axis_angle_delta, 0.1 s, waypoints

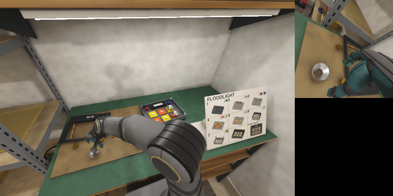R 400 287 77, 0 -1 -100, 65 76 0, 67, tips 13 0 104, 18 79 105, 3 79 105. Base. Camera 21 133 619, 75 -25 -62, -31 -95 0

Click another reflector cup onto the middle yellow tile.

position: -2.1 2.1 -1.8; rotation: 0.09 0.03 1.00 2.8; gripper: 6.7; thumb: -0.1 -0.1 0.0; index: 0.0 0.1 0.0; middle: 0.0 0.1 0.0
base: 0.0 0.0 0.0
